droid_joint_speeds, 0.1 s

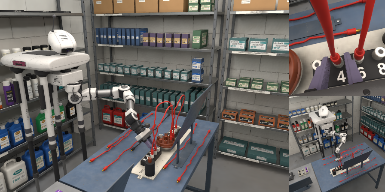R joints -39 93 100 97 -49 -60 -72, 919 -78 81, 70 0 -72, -1 -100 0, 27. Torso joints 672. Base. Camera 1473 -1233 835, -45 84 -31, 88 47 -1

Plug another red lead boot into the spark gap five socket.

[-0.14, 0.12, -0.12, 0.31, -0.07, -0.17, -0.06, 0.75, 0.000, 0.000, 0.000, 0.00]
